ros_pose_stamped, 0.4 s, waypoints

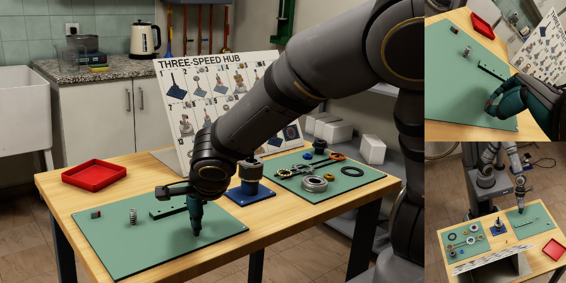R 413 129 17, 0 0 -100, 91 -41 0, 6, tips 13 26 104, 13 53 105, 5 37 56. Base. Camera -116 465 422, 77 -54 -36, -56 -83 3
pose: {position: {x: 0.4127, y: 0.1288, z: 0.0168}, orientation: {x: 0.840, y: 0.542, z: -0.001, w: 0.001}}
gripper: {position: 0.0060}
thumb: {thumb_x: 0.0126, thumb_y: 0.0261, thumb_z: 0.1039}
index: {index_x: 0.0131, index_y: 0.0525, index_z: 0.1050}
middle: {middle_x: 0.0054, middle_y: 0.0368, middle_z: 0.0557}
base: {forward: 0.0000, left: 0.0000, turn_left: 0.000}

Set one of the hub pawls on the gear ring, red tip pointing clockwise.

pose: {position: {x: 0.4179, y: 0.1010, z: 0.0568}, orientation: {x: 0.889, y: 0.457, z: 0.022, w: 0.007}}
gripper: {position: 0.0000}
thumb: {thumb_x: 0.0130, thumb_y: 0.0323, thumb_z: 0.1022}
index: {index_x: 0.0132, index_y: 0.0473, index_z: 0.1037}
middle: {middle_x: 0.0054, middle_y: 0.0368, middle_z: 0.0540}
base: {forward: 0.0000, left: 0.0001, turn_left: 0.000}
